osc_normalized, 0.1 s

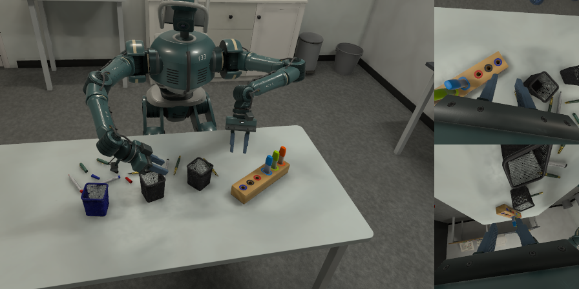R 605 -170 191, -9 77 -63, -99 -12 0, 40. L 536 123 179, 48 -12 -87, -25 -97 0, 38. Base. Camera 1532 -285 1045, -74 24 -62, 24 97 9

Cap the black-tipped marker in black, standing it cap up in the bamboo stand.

[0.000, 0.000, 0.000, 0.000, 0.000, 0.000, 0.27, 0.000, 0.000, 0.000, 0.000, 0.000, 0.000, 0.32, 0.001, -0.003, -0.002]
